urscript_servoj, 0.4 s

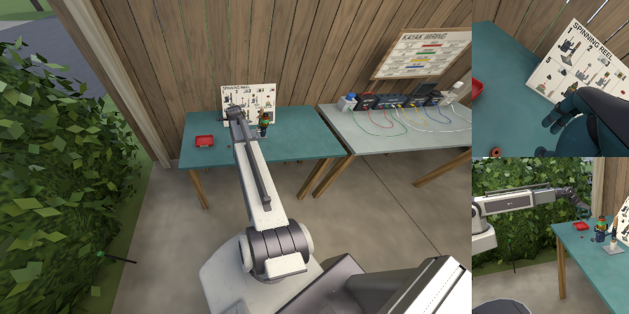R joints 18 91 114 -10 -55 16, 718 -228 163, 0 -1 -100, 86 -52 1, 27, tips 15 27 122, 24 69 123, 6 69 123, -8 32 78, -18 32 71. Torso joints 670. Base. Camera 21 133 826, 56 -31 -77, -48 -88 0
servoj([0.3115, 1.5906, 0.114, -0.1759, -0.9587, 0.2855])
rq_move(182)
set_thumb([0.015, 0.027, 0.122])
set_index([0.024, 0.069, 0.123])
set_middle([0.006, 0.069, 0.123])
set_ring([-0.008, 0.032, 0.078])
set_little([-0.018, 0.032, 0.071])
set_torso([0.670])
set_base([0.000, 0.000, 0.0000])

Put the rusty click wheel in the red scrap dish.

servoj([0.3121, 1.4620, 0.118, -0.0021, -0.8123, 0.0022])
rq_move(181)
set_ring([-0.009, 0.031, 0.077])
set_little([-0.018, 0.032, 0.070])
set_base([0.000, 0.000, 0.0001])
